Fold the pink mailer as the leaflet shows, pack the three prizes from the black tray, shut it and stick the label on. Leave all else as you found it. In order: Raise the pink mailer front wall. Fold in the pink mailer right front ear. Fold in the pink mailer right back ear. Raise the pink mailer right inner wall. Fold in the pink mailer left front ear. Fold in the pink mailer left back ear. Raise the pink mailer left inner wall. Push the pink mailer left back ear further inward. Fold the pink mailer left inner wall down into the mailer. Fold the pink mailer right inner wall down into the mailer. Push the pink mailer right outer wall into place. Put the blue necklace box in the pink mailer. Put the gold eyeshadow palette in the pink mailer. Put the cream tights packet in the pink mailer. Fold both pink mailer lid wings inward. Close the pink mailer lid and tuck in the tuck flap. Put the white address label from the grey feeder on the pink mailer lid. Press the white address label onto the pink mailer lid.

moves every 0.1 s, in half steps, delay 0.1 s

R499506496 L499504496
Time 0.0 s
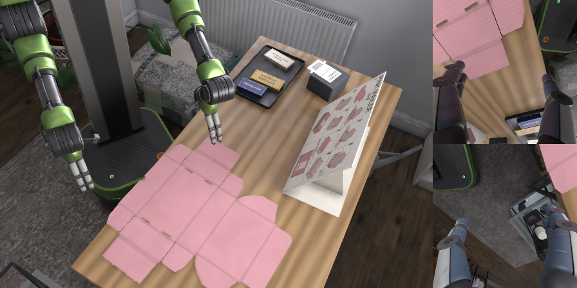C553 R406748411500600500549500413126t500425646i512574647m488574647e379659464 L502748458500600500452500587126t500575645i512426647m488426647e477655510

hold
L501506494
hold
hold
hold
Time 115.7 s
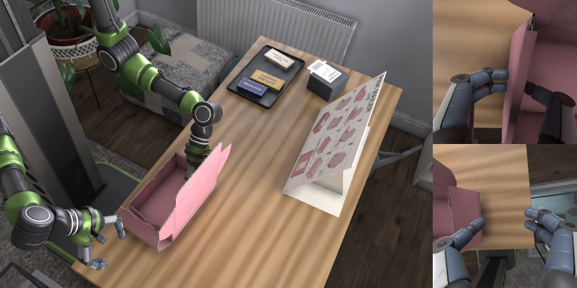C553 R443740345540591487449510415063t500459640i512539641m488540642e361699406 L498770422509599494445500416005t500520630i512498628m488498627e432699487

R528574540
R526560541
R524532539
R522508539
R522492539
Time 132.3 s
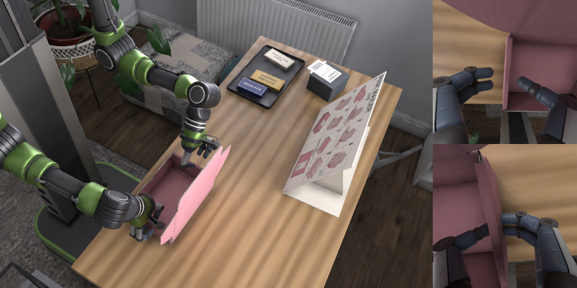C553 R462766369509599494445500417004t500480627i512501628m488502630e371699396 L495748419510599492445499417036t500528630i512475631m488475630e429699489

L434496447459502496500
Rt500512494i500492497m500489492 L436498447455502496500
Rt500509496i500494498m500491493 L433498443453502499500
L429498440453500499500
L422498435454498501500
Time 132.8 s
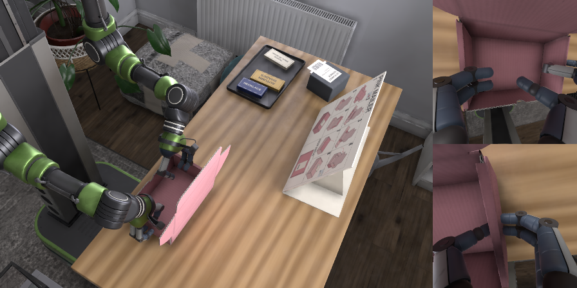C553 R462766369509599494445500417004t500480627i512501628m488502630e371699396 L480747406512592464443476421035t500527630i512475631m488475630e419699497

Rt500511495i500493497m500490492 L415498428454496503500
Rt500513494i500492497m500489491 L410498422456496504500
Rt500514492i500491496m500487490 L407498419458494506500
L407496419468494505500
Rt500514492i500490495m500487489 L407496419477496505500
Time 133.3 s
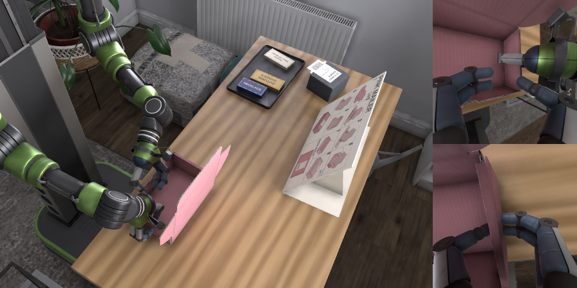C553 R462766369509599494445500417004t500480627i512501629m488502630e371699396 L462745388512576436446451432035t500527629i512475631m488475630e414698505

L426498438
Rt500510496i500493498m500490492 L459500466
Rt500510495i500493497m500489491 L484502488496500501500
Rt500512494i500492496m500488490
Rt500514492i500491495m500487489
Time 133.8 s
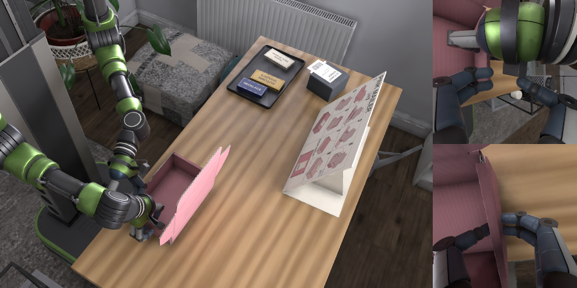C553 R462766369509599494445500417004t500480627i512501629m488502630e371699396 L448744377511569429449443436035t500527629i512475631m488475630e417699505

hold
L497510496
Rt500512494i500492497m500488490 L495520493
Rt500509496i500494498m500490491 L495528493
L495528497
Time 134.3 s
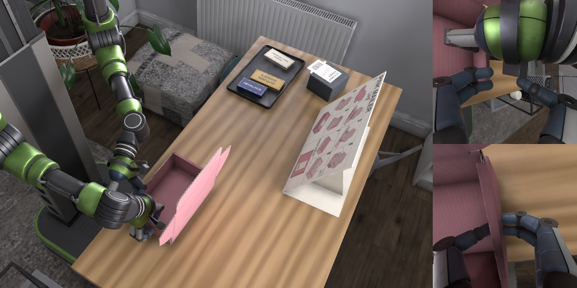C553 R462766369509599494445500417004t500480627i512501629m488502630e371699396 L448746376511569428449442437035t500527629i512475631m488475630e418699504

Rt500511495i500493497m500488490 L498526500
Rt500513493i500492496m500487489 L498524502
Rt500514492i500491495m500486488 L498524502
L498524500m500497502
Rt500515492i500490495m500485488 L496526501m500495504
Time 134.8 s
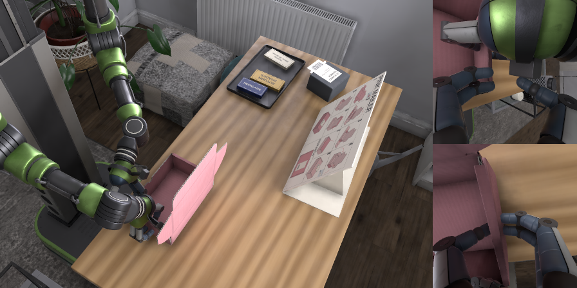C553 R462766369509599494445500417004t500480627i512501629m488502630e371699396 L448750375512569428448442437033t500527629i512475631m488479628e418699503

Rm500485487 L496526501m500493505
L496524499m500490507
Lm500488508
Lm500486509
Lm500484509
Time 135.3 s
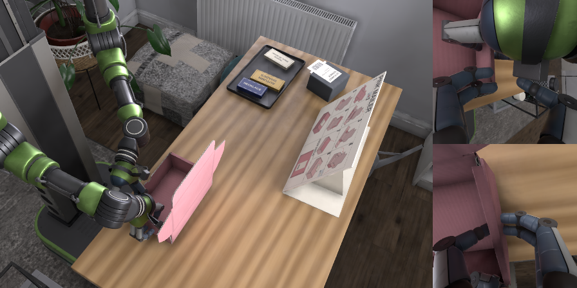C553 R462766369509599493445500416004t500480627i512501629m488502630e371699396 L448751376512570429448444436031t500527629i512475631m488482626e418699502

Lm500482510
Lm500480511
Lm500478511
Lm500476511
Lm500475511
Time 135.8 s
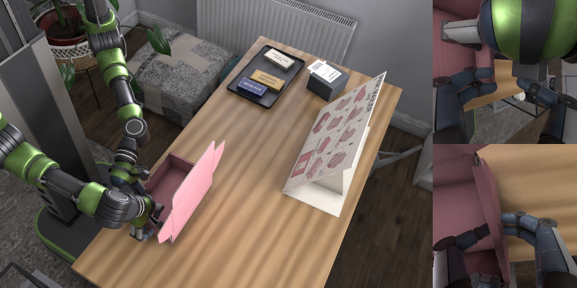C553 R462766369509599493445500416004t500480628i512501629m488502630e371699396 L448751376512570430448444436031t500527629i512475631m488482626e419699502

Lm500473511
Lm500472511
Lm500471511
L496528501
L496532501m500470510
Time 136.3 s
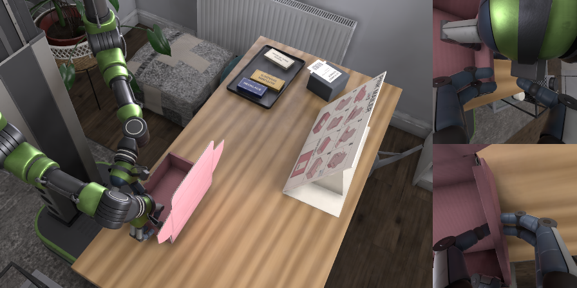C553 R462766369509599493445500417004t500480628i512501629m488502630e371699396 L448751375511570429448443436032t500527629i512475631m488481628e418699502

L496534501m500469510
Lm500468509
Lm500467510
Lm500465510
hold
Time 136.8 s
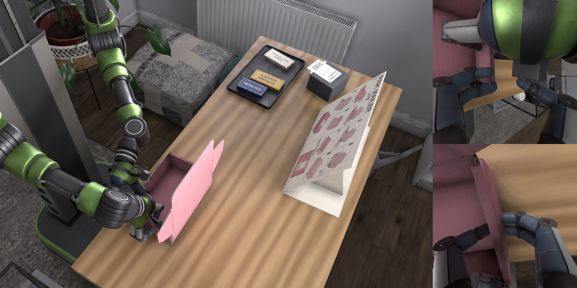C553 R462766369509599493445500417004t500480628i512501629m488502630e371699396 L448751376512570430448444436031t500527629i512475631m488482626e419699502

Lm500464509
Ri500491496m500484486 Lm500463509
Lm500462509
Lm500463509
hold
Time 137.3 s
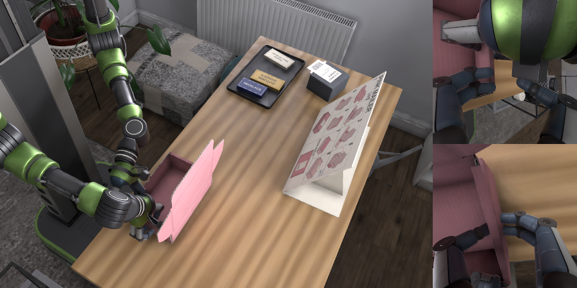C553 R462766369509599493445500417004t500480628i512500629m488502630e371699396 L448751375512570429448444436033t500527629i512475631m488479626e419699502

Lm500463509
hold
hold
hold
hold
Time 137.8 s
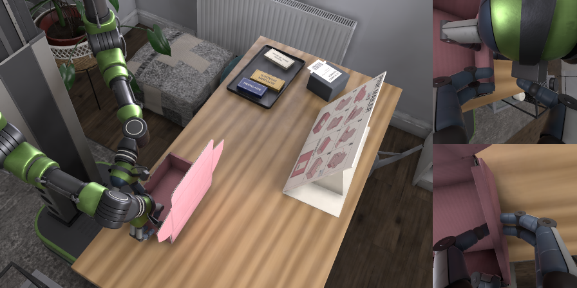C553 R462766369509599493445499417004t500480628i512500629m488502630e371699396 L448751375512570429448444436033t500527629i512475631m488478626e419699502

R500500502t500509496i500495498m500491493 Lm500463509
R503500504t500501500i500499500m500499500
R505500505t500499500i500501500m500501500
R505500507t500498499i500503500m500503500 Lm500465509
R505500505t500497499i500504500m500504499 Lm500485501
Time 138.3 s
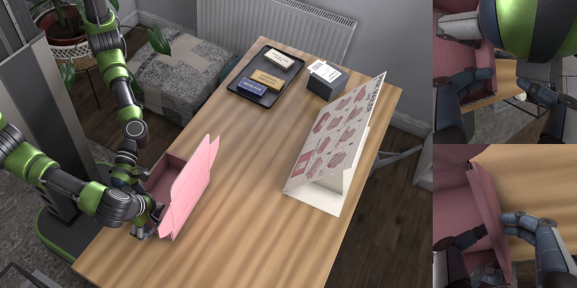C553 R462766370509599494445500417007t500478629i512501630m488503631e371699396 L448753376512570430448444435046t500527629i512476628m488452636e419699502

R505502505t500495499i500509500m500508499 Lm500497500
Rt500495501i500515501m500514499 Li500495504m500503500
R499502504t500499501m500514500 Li500494505m500508500
Rt500502501m500508501 Li500493505m500514499
Rt500505500 Li500492505m500518498
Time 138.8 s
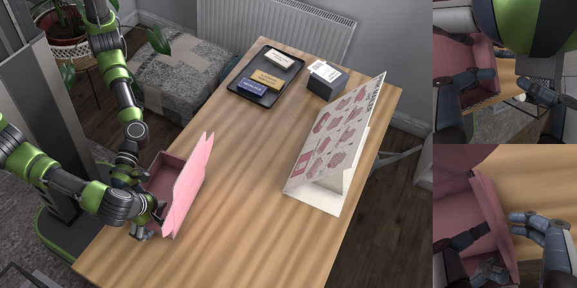C553 R463766371509599494445500417026t500473629i512515630m488518630e371699396 L448754375512569428448443436046t500527629i512478628m488450636e419699502

Rt500506500m500499500 Li500491505m500521496
Rt500506500i500501500m500499500 Li500491506m500519495
Li500490506m500516494
L496506501i500489506m500511495
L498496502500500500500
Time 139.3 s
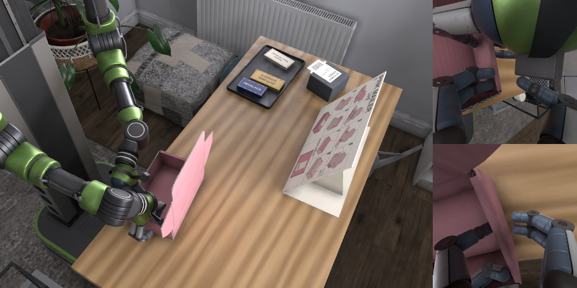C553 R463766371509599494445500417020t500481629i512518631m488518631e371699396 L448754376511569429448443436035t500527629i512474632m488476629e419699502

L501478506i500502498m500503499
L502464514i500505497m500500501
L505456521i500506497m500496503
L512454541m500495503
L523454561
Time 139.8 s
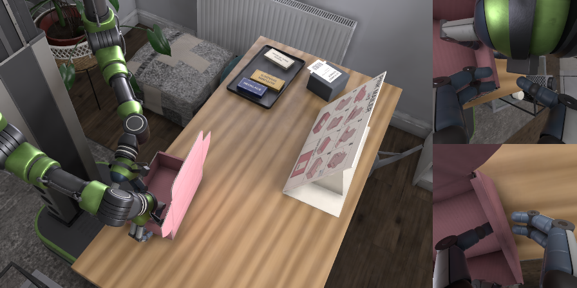C553 R463766371509599494445500417020t500481629i512518631m488518631e371699396 L449748378511569428448443437034t500527629i512474631m488478629e417699504

L536464584m500497501
L542476593
L532488570m500499500
L515496536500500498500
hold
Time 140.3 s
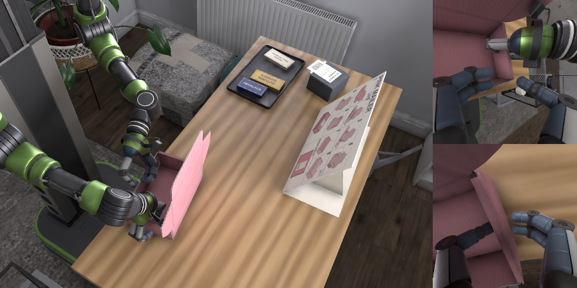C553 R463766371509599494445500417020t500481629i512518631m488518631e371699396 L456741394511569428448442437035t500527629i512475631m488475631e408696513

hold
hold
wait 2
L498504502
hold
hold
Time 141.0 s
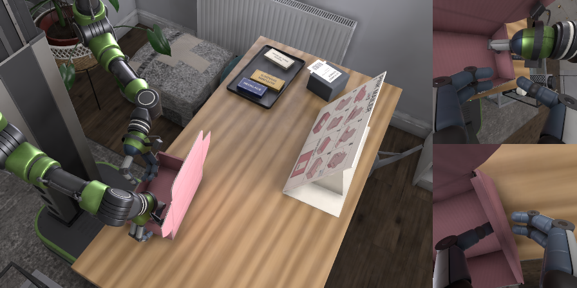C553 R463766371509599494445500417020t500481629i512518631m488518631e371699396 L456741395512569428448443437035t500527629i512475631m488475631e407696513

hold
R496502503497490494500 L519498536508500499500
R494504503494482489500 L540496567518498497500
R493504505492476485500 L551494586532496495500
R493504505491476483500 L549494584540492496500
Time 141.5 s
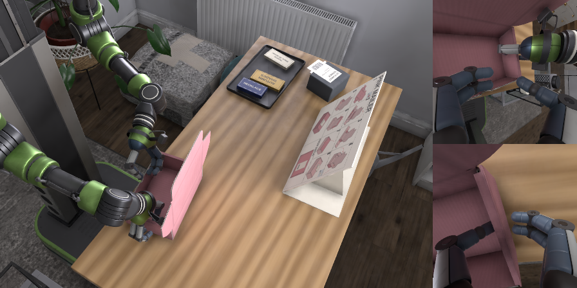C553 R463766371513599493450501413020t500481629i512518631m488518631e370699396 L461741402513573433447447433035t500527629i512475631m488475631e405696513

R493504505491476483500 L548494578544490498500
R495504505494476485500 L545496570542488498500
R496502503497484490500 L531498548530492498500
R498502502497492494500
L503502508506498499500
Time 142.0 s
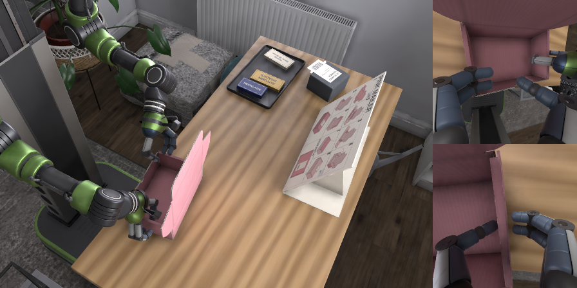C553 R462766372525596491465501406020t500481629i512518631m488518631e366699398 L470740417518588456451469418035t500527629i512475631m488474631e402696510

hold
R498502500
Rt500504500i500496500m500496500 L501500504504498499500
Rt500505500i500495500m500495500 L511500523516494498500
Ri500495500m500495500 L524498541528490498500
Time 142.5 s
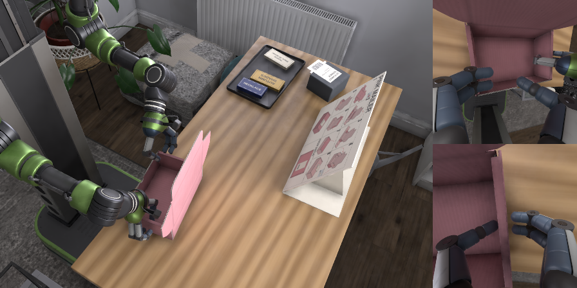C553 R462766372526596491466500406016t500483629i512516631m488517631e366699399 L470740418519589459452471417035t500527629i512475631m488475631e402696510

Rt500505500i500495500m500495500 L534496556536484499500
Rt500505500i500495500m500495500 L537496559538482500500
Rt500499500i500495500m500495500 L540496565536482499500
Rt500502499i500498499m500498499 L542496567528484500500
Rt500509494i500494496m500494496 L530498550518490499500
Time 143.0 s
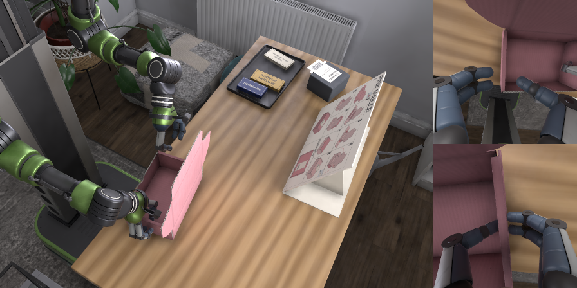C553 R462766372526596491466500406007t500486630i512511631m488511631e366699399 L479739431523596485462495408035t500527629i512475631m488475631e404697507

Rt500515490i500491494m500491494 L514500526
Rt500516489i500489493m500490493
Rm500489494
hold
hold
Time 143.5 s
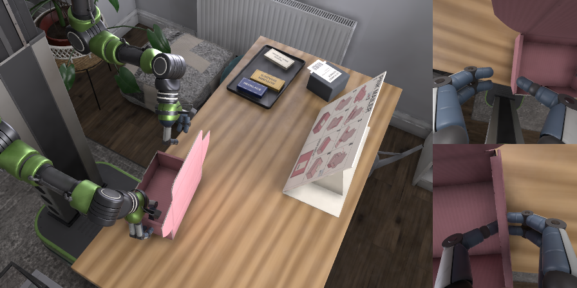C553 R462766372526596491466500406004t500489628i512510630m488510630e366699399 L482738436523597491465500406035t500527629i512475631m488475631e405697506

R506500501500502500500
R517500504500506500500
R529500506502512500500
R537502507502516500500
R546502507500518500500
R548500509500520500500
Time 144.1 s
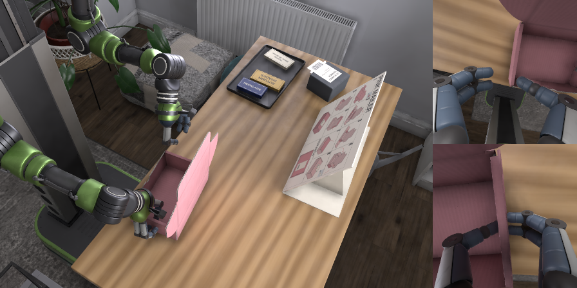C553 R467766373525596489460500408004t500489628i512510630m488510630e368699397 L482738436523597491465500406035t500527629i512475631m488475631e405697506

R544500510500518498500
R535500507502514498500
R521500505502508498500
hold
hold
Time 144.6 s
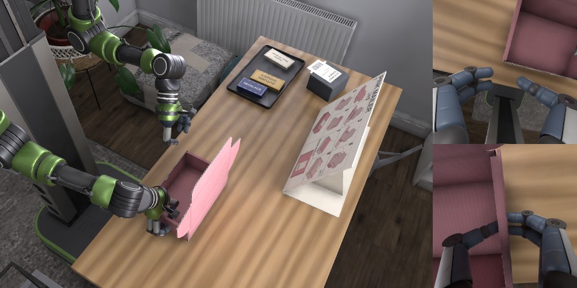C553 R476766374523596487449500414004t500489628i512510630m488510630e374699395 L482738436523597491465500406035t500527629i512475631m488475631e405697506

hold
Rt500511493i500491495m500491495
Rt500504498i500497499m500497499
Rt500499500i500501500m500501500
Rt500498500i500502500m500502500
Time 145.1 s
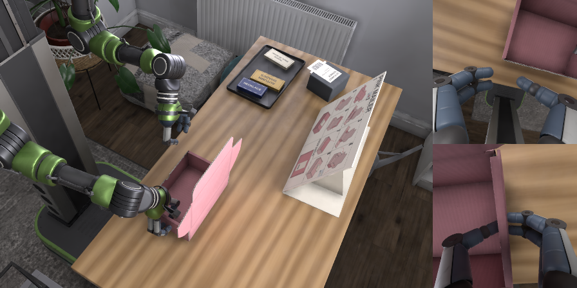C553 R476766374523596487449500414005t500489629i512510630m488511630e374699395 L482738436523597491465500406035t500527629i512475631m488475631e405697506

Rt500497500i500503500m500503500
Rt500496500i500504500m500504500
Rt500493500i500507500m500507500
hold
Rm500504500
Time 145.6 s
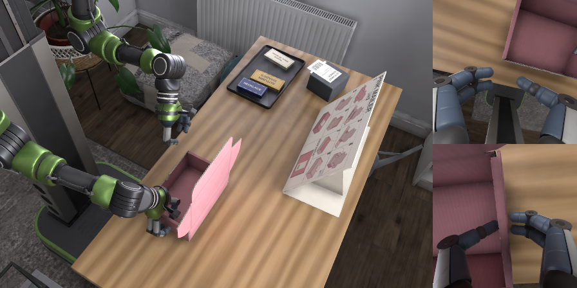C553 R476766374524596487449501414017t500482629i512516631m488517630e374699395 L482738436523597491465500406035t500527629i512475631m488475631e405697506

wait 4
R498500500
R498496500
R494480503503500506500
R491460505506500511500
R487436508511500521500
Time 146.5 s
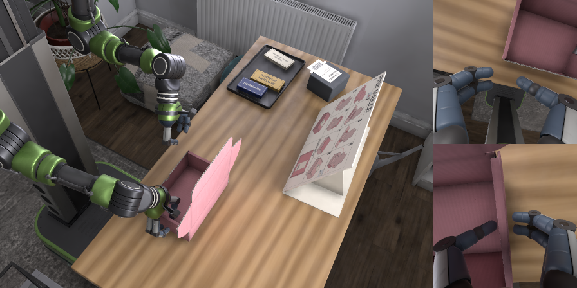C553 R476765374523597487449501414023t500479629i512519631m488519630e374699395 L482738436523597491465500406035t500527629i512475631m488475631e405697506

R485428508514500526500
R489446506511500521500
R492474503
hold
hold
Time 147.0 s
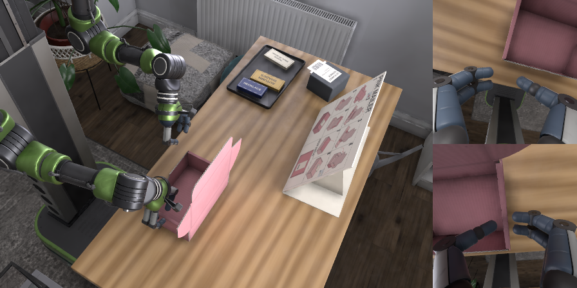C553 R473753376509599495449500414023t500479629i512519631m488519630e378699394 L482738436523597491465500406035t500527629i512475631m488475631e405697506

R498500500
R498500502500500502500
R496500513505498507500
R496502525508498513500
R500506528
R503508524503500506500
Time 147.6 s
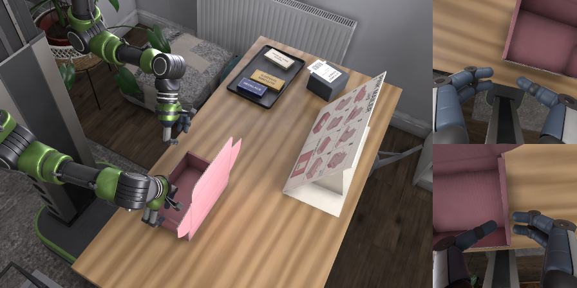C553 R473753378505600497449500414023t500479629i512519631m488519630e380698393 L482738436523597491465500406035t500527629i512475631m488475631e405697506

R502514516
R501518506
R498518502
R498516498
R498518498
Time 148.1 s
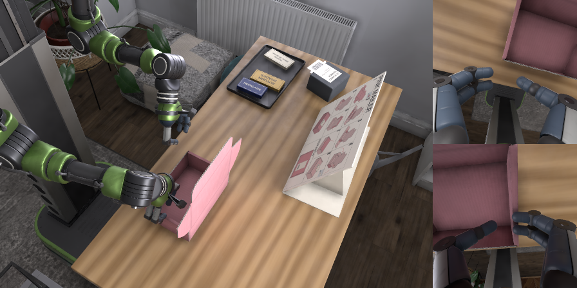C553 R473755381503600498449500414022t500479629i512519630m488519629e381698393 L482738436523597491465500406035t500527629i512475631m488475631e405697506

R498518498m500501502
hold
R498516500i500502503m500502504 L500502500
Rm500503505
Ri500503504
Rm500504505
Ri500504504m500504506
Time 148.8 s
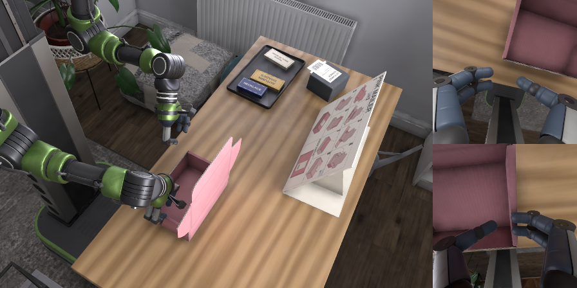C553 R473756380503600498449499414021t500479629i512518629m488518628e381698393 L481738436523597491465500406035t500527629i512475631m488475631e405697506

Ri500504504m500505506
R498514500i500505504m500505506
R498504500i500505504m500505506
R498488498i500505504m500505506
R493468495500500498500m500505505
R488450490497500494500i500501501
R484438488497500492500i500498498m500499498
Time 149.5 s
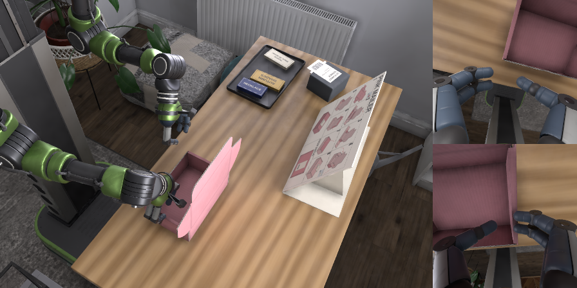C553 R473753380502600498449500414025t500479629i512522633m488522634e381698393 L482739436523597491465500406035t500527629i512475631m488475631e405697506

R482438486497500490500i500497497m500497496
R475452479494500487500
R465468469489500483500m500498498
R460480461487500480500
R460484463489500479500
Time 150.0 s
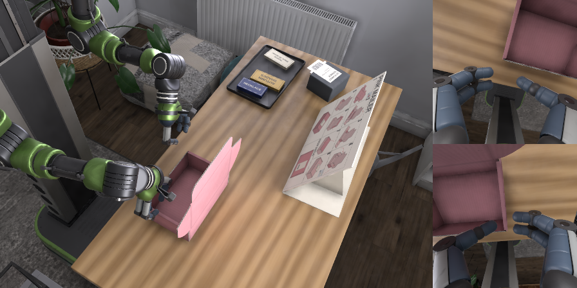C553 R469741376511599494449500414023t500479629i512520631m488520631e374699395 L482738436523597491465500406035t500527629i512475631m488475631e405697506

R470490476492500487500
R484496488
R495502497498500498500
hold
hold
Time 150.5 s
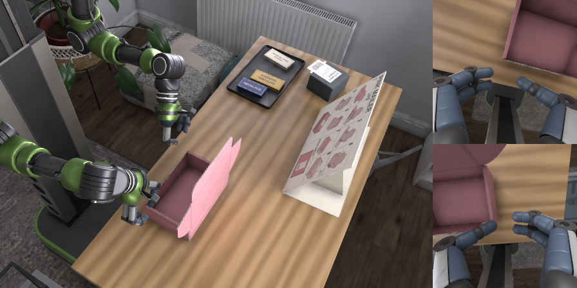C553 R464739371520597488449500414023t500479629i512520631m488519631e366699398 L481738436523597491465500406035t500527629i512475631m488475631e405697506

hold
hold
Lt500502502i500498502m500498502
Lt500513511i500488510m500488510
Lt500530517i500470516m500470516
Lt500541514i500463514m500463514
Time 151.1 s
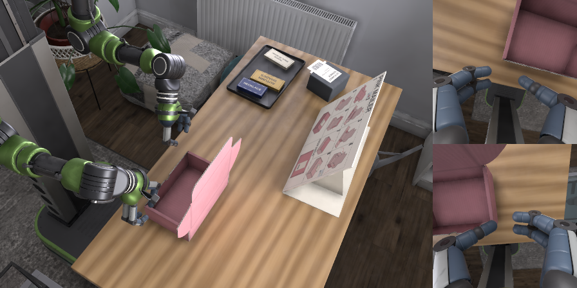C553 R464739371520597488449500414023t500479629i512520631m488519631e366699398 L482738436523597491465500406049t500534636i512468637m488468637e405697506

Lt500534506i500468507m500468507
hold
Lt500509499i500489499m500489499
Lt500503499
Li500497499
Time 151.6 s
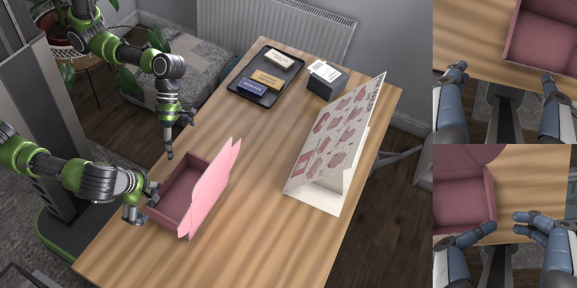C553 R464739371520597488449500414023t500479629i512520631m488519631e366699398 L482738436523597491465500406126t500575646i512426647m488426647e405697506

Rt500498503i500502502m500502502
Rt500486512i500513511m500513511
Rt500466518i500533517m500533517
Rt500454514i500542514m500542514
Rt500461505i500537506m500537506
Rm500522500
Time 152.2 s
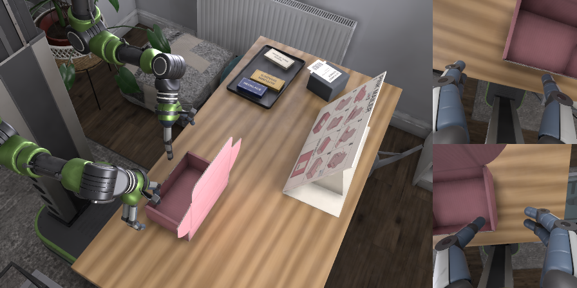C553 R464739371520597488449500414082t500449647i512548647m488548648e366699398 L482738436523597491465500406126t500575646i512426647m488426647e405697506

Rt500490498i500513498m500514498
hold
hold
R480502471t500509500i500492500m500492500 L523504535t500498501i500502501m500502501
R463502439t500512500i500488500m500488500 L548508568500496500500t500489504i500508503m500509503
